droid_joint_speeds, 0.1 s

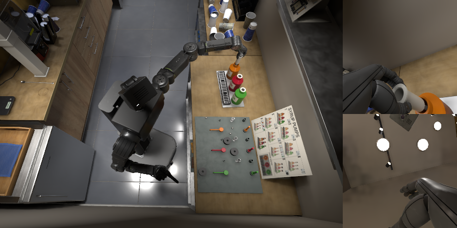R joints -20 14 -2 138 28 50 -29, 353 -244 372, 80 -18 57, -57 3 82, 81, tips 13 -10 103, 18 89 104, 3 90 105, -11 90 102, -24 88 86. L joints 92 83 -84 55 67 -62 30, 451 752 241, 2 3 -100, -58 -82 -3, 22, tips 13 -19 104, 20 -53 105, 5 -54 106, -9 -36 47, -18 -35 43. Torso joints 771. Base. Camera 396 -308 1275, -19 37 -91, 91 42 -1

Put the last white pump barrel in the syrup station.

[0.00, 0.00, 0.00, 0.00, 0.00, 0.00, 0.00, 0.00, 0.000, 0.000, 0.000, 0.000, 0.000, 0.000, 0.000, 0.000, 0.000, 0.000, 0.000, 0.000, 0.000, 0.000, 0.000, -0.27, 0.02, -0.10, 0.04, 0.11, 0.29, 0.15, 0.91, 0.000, 0.000, 0.000, 0.000, 0.000, 0.000, 0.000, 0.000, 0.000, 0.000, 0.000, 0.000, 0.000, 0.000, 0.000, 0.000, 0.000, 0.000, 0.00]
